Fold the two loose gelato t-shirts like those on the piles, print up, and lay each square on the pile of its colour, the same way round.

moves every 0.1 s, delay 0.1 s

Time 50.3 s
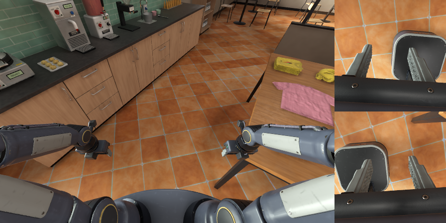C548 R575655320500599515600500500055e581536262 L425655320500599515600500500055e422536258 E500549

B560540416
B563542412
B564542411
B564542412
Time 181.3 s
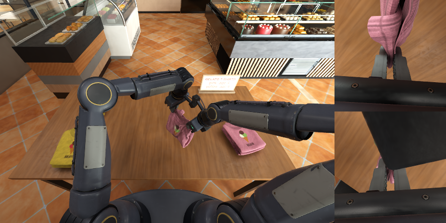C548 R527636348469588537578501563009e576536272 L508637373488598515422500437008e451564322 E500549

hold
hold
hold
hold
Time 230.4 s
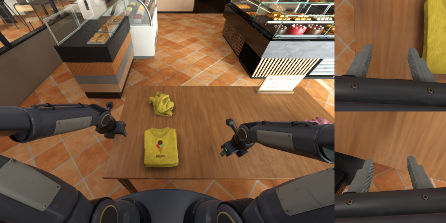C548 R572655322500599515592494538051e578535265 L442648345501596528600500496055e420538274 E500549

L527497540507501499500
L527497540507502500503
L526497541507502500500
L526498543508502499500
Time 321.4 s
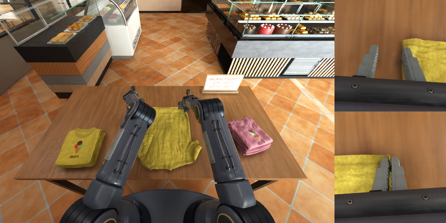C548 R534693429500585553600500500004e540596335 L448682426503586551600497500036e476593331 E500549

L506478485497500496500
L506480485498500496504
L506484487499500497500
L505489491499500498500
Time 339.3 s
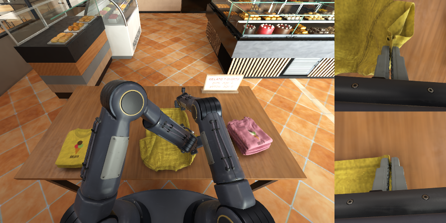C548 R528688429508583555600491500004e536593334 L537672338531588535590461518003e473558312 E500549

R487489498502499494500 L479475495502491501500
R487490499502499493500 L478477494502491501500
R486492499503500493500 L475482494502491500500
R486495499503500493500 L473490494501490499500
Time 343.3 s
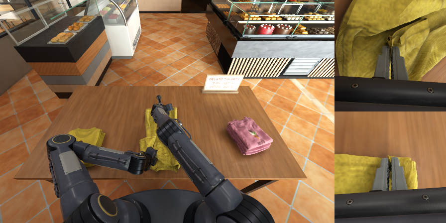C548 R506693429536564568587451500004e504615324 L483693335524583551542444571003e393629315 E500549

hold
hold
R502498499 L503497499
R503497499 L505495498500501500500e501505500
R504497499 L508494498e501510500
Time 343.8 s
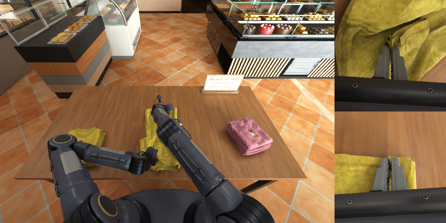C548 R507693429536564568587451500004e504615324 L483693335524583551541444572003e394629316 E500549

R504498499 L509496497500501500500e504512501
R504499499 L512498497500501500500e507514503
R505500499 L511501497e509517502
R504500499 L510502498e506518500
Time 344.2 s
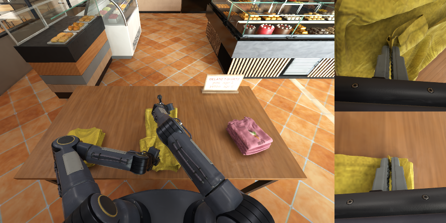C548 R508692429536564568587451500004e504613324 L487691334525583551542444571003e396633316 E500549

R503500499 L507503499e504516498
L504502499e502510498
hold
hold
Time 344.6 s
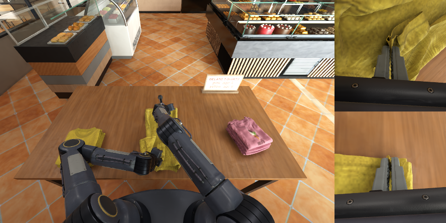C548 R509692429536564568587451500004e504613324 L490693334525583551543444571003e398640316 E500549

L498500499e495504495
R500499499 L494500500e491506490
L492500500e488507487
R499499499 L491500500e489507486
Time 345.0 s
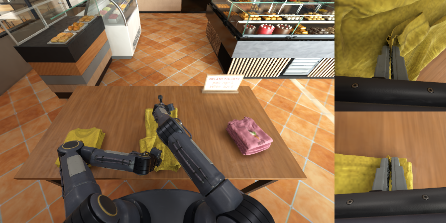C548 R509692429536564568587451500004e504613324 L488693334525583551543444571003e396641314 E500549

L492500500e490507486
R500500499 L494500500e492507488
L497500500e495504493
L499500499e498502497
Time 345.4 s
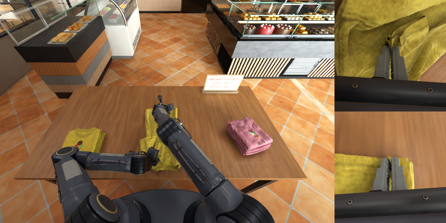C548 R508693429536564568587451500004e504614324 L485693335525583551543444571003e392644308 E500549

hold
hold
R502498499500500500510 L502498500500500500510
R504497499 L502497502500500500512
R505497499 L503497503
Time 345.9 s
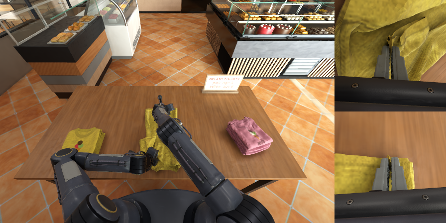C548 R508692429536564568587451500004e504614324 L484693335525583551543444571003e392645308 E500549

R504497499500500499516 L503497502500500500519
R504497499 L503497502
R504497499 L502497502
hold
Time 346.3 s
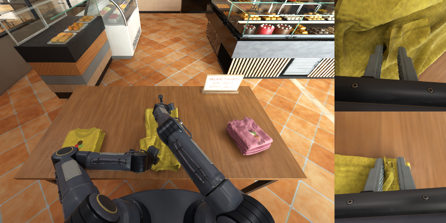C548 R510692429537564568587450500020e504613324 L485692336525583551543444571022e393644309 E500549

L501498500
R498499499500500501500 L499496496
R495498499 L497493493499501501500
R492497498500500501500 L495489488498502502500
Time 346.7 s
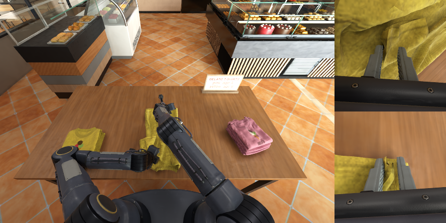C548 R510691429537564568587450500020e504612324 L485691336525583551543444571022e393643309 E500549

R488496497500500501500 L492484486497502502500
R485495496500500502500 L489481488497503503500
R483494495500500503500 L486479492496505505500
R483493495499500504500 L485479495496508506500
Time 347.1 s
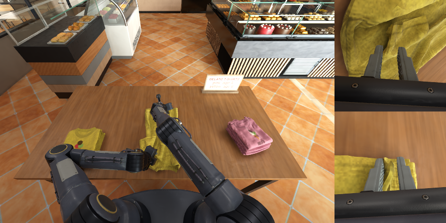C548 R505690428535565567588452500020e503612324 L482685332524585547547448571022e390637309 E500549

R485491495499501504503 L484478497496510507503
R490488496498501506500 L482479499497511508500
R495485495496501508507 L481480502497511509505
R500482493495502509500 L482482505498510508500
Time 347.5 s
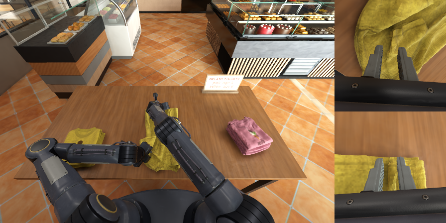C548 R498687427532568566590457500020e503609323 L474677331521590539561457567025e384621307 E500549

R502479491496502509503 L482483508499509508500
R502477489496501509500 L482485510499509507500e493477487
R501478489496501508500 L485487510499508506503e496483490
R501483491497501506500 L489491508499506505500e498489494
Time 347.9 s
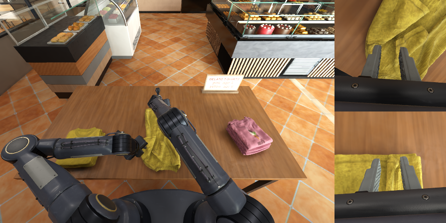C548 R498679424524576561595469500029e506596323 L466670334516593534574466558027e381608302 E500549

R501487493 L492494506500504504500e498492496
R502494496499500502500 L496497502e499499498
R501497498500500501500
hold
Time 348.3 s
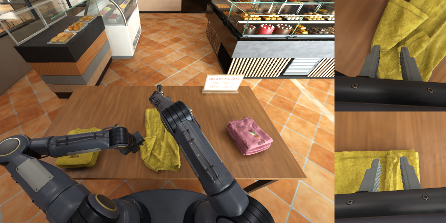C548 R498674421520579558597475501029e509588322 L463667337513594533579470554030e379605299 E500549

hold
R501498495499501501503 L500499506500501501500
R501497490498501503504 L498498513499503502503
R501495483497502506500 L496497522499505503500
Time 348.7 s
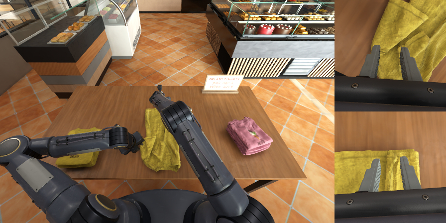C548 R498674421520579558597476500029e509588322 L462667338513594533579471553030e380605300 E500549

R501495478496502508508 L495496528499507504507
R500494473495503510500 L494496537499509506500e508497512
R499495470493504511503 L494497542499511507503e511500516
R499496467493504512500 L494498545499511507500e514502519
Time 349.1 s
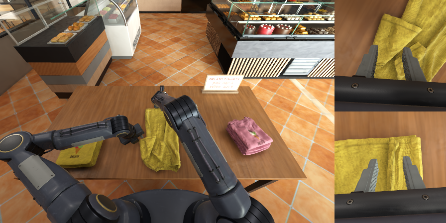C548 R498672413513584553599486498037e512578320 L460666350510595530586476546037e382603303 E500549

R498497466493504512504 L494498547500511507504e516501520
R497499466493504512500 L495498546500512507500e518501521
R496499467492504512500 L495499547500512507500e520503522
R495500467492503512500 L497501547502510508500e521504522
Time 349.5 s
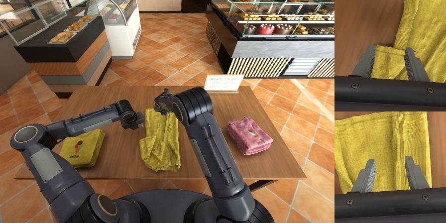C548 R497671399501590544600503493044e519568317 L457665369506596527594486531044e388604311 E500549

R494501467493502510500 L498503548506508508500e523505522
R494503468494502509500 L501505547508508507500e521506519
R492505468494502508500 L503508548509507507500e523508519
R491506469494502508500 L506512548509507507500e524512519
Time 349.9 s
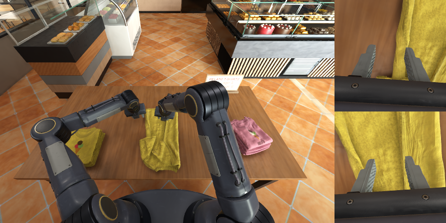C548 R494672386489593535598517488044e526562315 L456667389500595532598494518044e397605319 E500549

R491508470494501508500 L508515546509507507500e526515519
R490508472495501508500 L509516543509507506500e527514518
R489511471494502508500 L511518542508507506500e529516517
R490509475495502507500 L510516537507506506500e528516515
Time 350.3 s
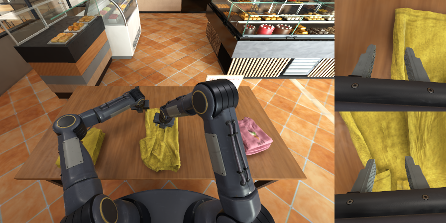C548 R490675374478593528595527484044e531560315 L459673408495590542600502507044e408611327 E500549

R492508480496501506500 L509515531507505505500
R493507484497500504500 L508512523506503503500
R495504489498500503500 L506507515504502502500
R498501494 L504503507
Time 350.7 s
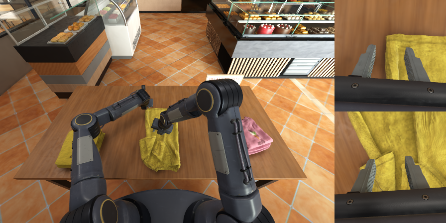C548 R486679365471593523592533481044e534561316 L462680422492586550600509501044e418616332 E500549

R500500497
hold
hold
hold
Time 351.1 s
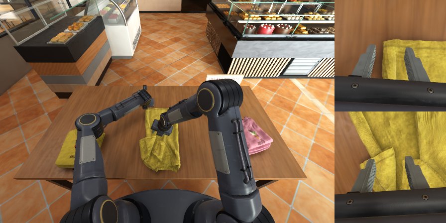C548 R485679364470593522592535480044e534561317 L463681424492585552600510500044e420617333 E500549

hold
R496504500498499498500 L499503500500500498500
R492510501496498496500 L497508501500500496500
R488516501495496494500 L495515502500500493500
R488520501495496493497 L495519502500500492500
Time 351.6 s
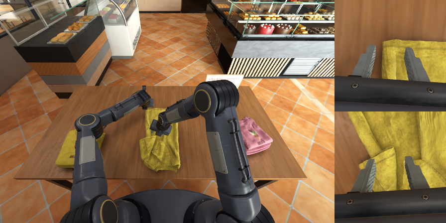C548 R483681364472594519593531481044e531563318 L462682425494585552600507500044e419618333 E500549

R489523500495496492500 L497523502500500492500
R492523500496496492500 L499523502501500493500e497524495
R496520499498497494500 L500521501501500494500e499521497
R498516499500499495500 L501517500500500496500e501515497
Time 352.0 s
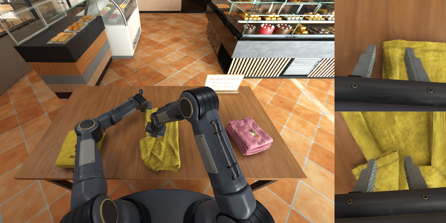C548 R479691364482598511597520484041e522572321 L461692426503585552600496500044e417625331 E500549

R500509499 L501509500500500498500
R501502499500500499500 L501502499
hold
hold
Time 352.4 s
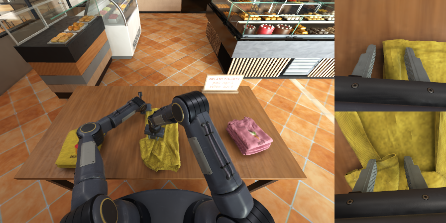C548 R478695365486599510598515485041e518576321 L461696427507585552600492500044e417629331 E500549

hold
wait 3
R501500499500500499495 L502502499500500500494
R501501499500500498489 L502501499500500500488
R502501499500500500500 L504501499
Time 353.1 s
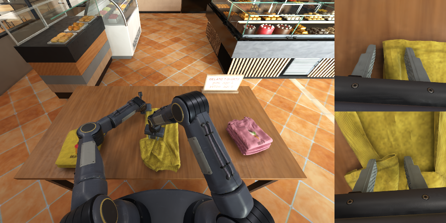C548 R478695365487599510598514485041e518576321 L461696427506585552600493500044e417629331 E500549

R503500499500500502490 L506501499500501499487
R505499499500500504493 L508501499
R505499499500500505490 L507500499500500499494
R505499499500500507490 L506500499
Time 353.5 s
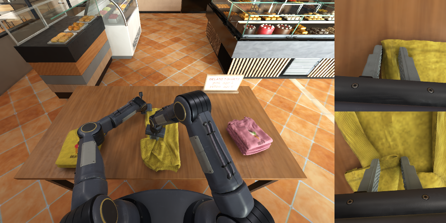C548 R479696364484598510597517485031e519576322 L462696426507585552600492500019e417629331 E500549

R504499498500500508490 L504500499500500500493
R505499498500500509490 L504500499
R504499498500500511490 L503500499500500500496
R505498499500500513490 L504500499
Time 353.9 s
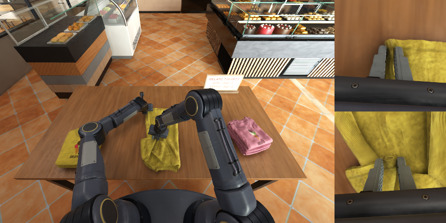C548 R481696364473596510595528485014e528576325 L464696426507585552600492500007e418629331 E500549

R505499499500500513495 L504500499500500501495
R505499499500500513495 L504500499
R503498499500500511495 L504500499
R503498499500500508500
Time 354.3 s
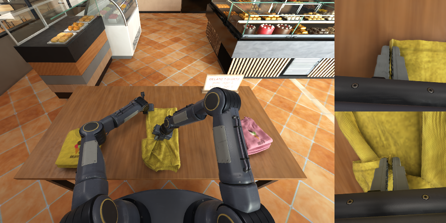C548 R483695364456589510588545485004e545580331 L465696426507585552600492500003e419629331 E500549

R501498499501500505500 L502500498
hold
R500499499
L500500499
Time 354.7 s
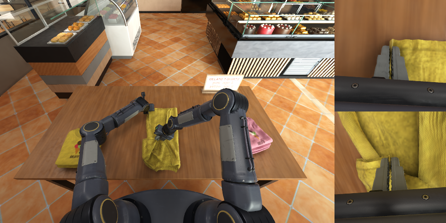C548 R483695364451586510585550486004e553583332 L466696426507585552600492500003e419629332 E500549

L500500499499500500500
hold
hold
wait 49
R499496498501501499500 L500499499500500501500
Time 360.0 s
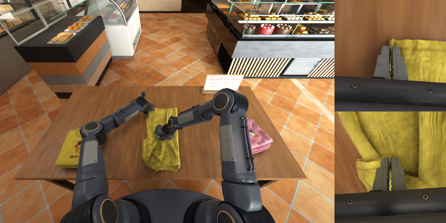C548 R483695364451586510585550486004e553583332 L466696426507585552600492500003e420629332 E500549

R497491496502502498500
R494485493504503497500 L501498499500500502500
R493482490505504496500 L501496499500500503500
R492478488506505495500 L501494498500500504500
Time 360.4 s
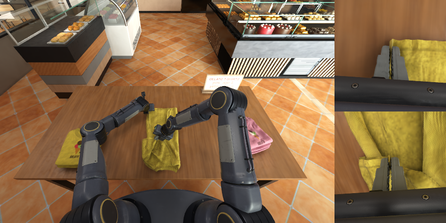C548 R482692362453587514586549485004e549577329 L466696426506585552600493500003e420628332 E500549

R492475486507506495500 L502494498501500504500
R491474483507506495500 L504493499501500504500
R492476482506506495500 L505493499501500504500
R492476481504506495500 L505493499501500505500
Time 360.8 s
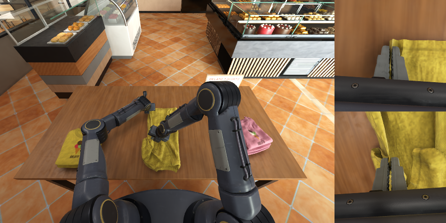C548 R478682357461588526588544482004e533563318 L467694426502585552600498499003e422626333 E500549

R492477480504506496500 L505493499501500506500
R493478479504506497500 L507492499501500505500
R495478477504506497500 L508492499501500505500
R496477477503507497500 L510492500502500507500
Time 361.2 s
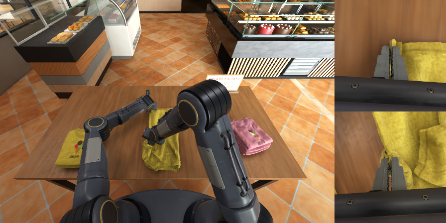C548 R475673349469588535589540477003e519552301 L469691426496585553600505499003e425623334 E500549

R498477478503507498500 L512491500502500508500
R500479479503508499500 L513491500503500509500e520497506
R503484481502509500500 L512493500503500510500e521498505
R508494486501509502500 L511497500503501509500e520500505
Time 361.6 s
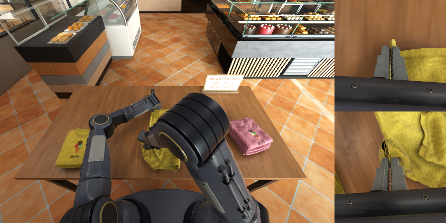C548 R474664341475587542587540470003e510546281 L473688426487583555599515500003e431621336 E500549

R514503492500508503500 L509500501503501507500e517502504
R516506497499506503500 L505503501502500506500
R512505499499504502500 L503501501501500504500
R507503498
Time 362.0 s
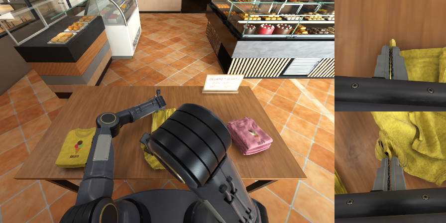C548 R478663338477586546581543460002e509545276 L477688426479579557597526500003e437620338 E500549

hold
hold
hold
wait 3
R503503501499501502500 L501501500501500501500
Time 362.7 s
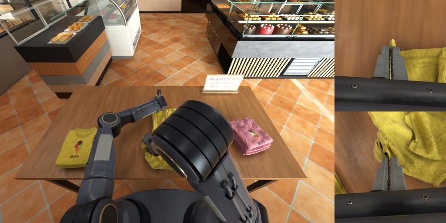C548 R479664338477586546580543459002e509545277 L477688426478579557596527499003e438620338 E500549

R507505504498503503500 L501502500501500502500
R513509508497505504500 L503503500501500503500
R517512510497507506500 L503502500502501505500
R520515508498508506500 L504503500502501506500
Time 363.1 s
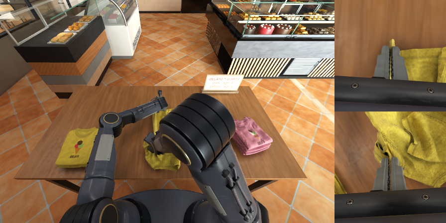C548 R482666341476586545577545454002e512545283 L478688426476578558596530500003e440621338 E500549

R522518505498509506500 L505503499502501506500
R521519502498509506500 L505503499502500506500
R521521502498510506500 L504503499502500506500
R521521502498510505500 L504503499502501506500
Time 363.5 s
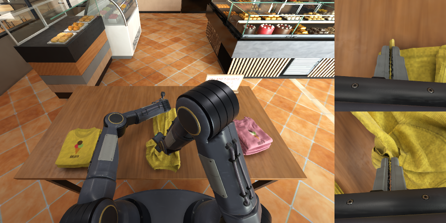C548 R490673343474585546566550444002e520549297 L480690426471574561593537500003e444622338 E500549

R521521501498509505500 L503502499502501506500
R521521500499507505500 L505503499501501506500
R521521500500506504500e515520528 L505503499501501506500
R520518499500506504500e512520524 L504503499502501505500
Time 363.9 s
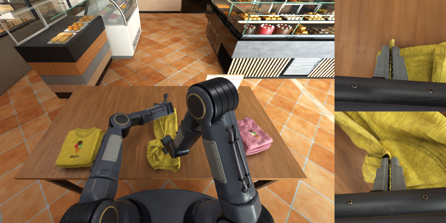C548 R499682344474584547554553435002e527556310 L481691426465570562589545499003e449623338 E500549

R518517498500506504500e513520522 L504502499502500505500
R514514498500505503500 L503502499501500504500
R510510499500503502500 L502502499501500503500
R505504499
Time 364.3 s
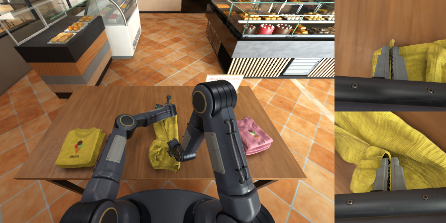C548 R506689344474583550546556431002e531563318 L483693426461566564586551500003e453624338 E500549

L500499499500500501500
hold
hold
hold
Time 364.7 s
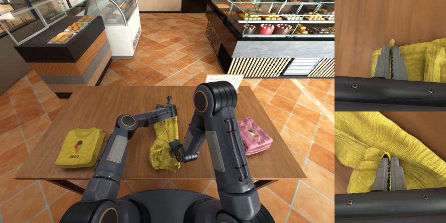C548 R507691344473582550545556431002e533565320 L483693426460566564585552500003e454625338 E500549

R500498500500500500506 L498498500500500500510
R499498501500500500511 L497498500
R499497501 L496497499
R498497501500501500518 L496497499501501500517
R498497502 L496497499
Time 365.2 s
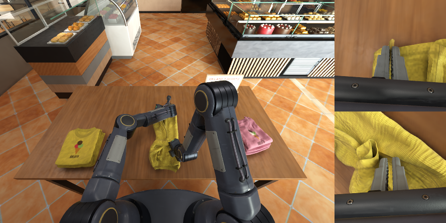C548 R507690345473582550545556431013e533564319 L482692426460566564585552500009e453624338 E500549

R498497502 L497498499500500500500
R499498501 L498498499
L500498499
R501499498 L505498499
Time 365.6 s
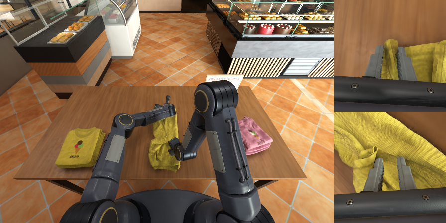C548 R506689346474582550544556430020e533563318 L481692426460566564585552500020e452623338 E500549

R502498496 L510498498500500499500
R504495494499499499500 L517497497500500498500
R504492493498500498503 L521494496500500497500e512502499
R504486493497500498500 L523489495499499495500e509498498
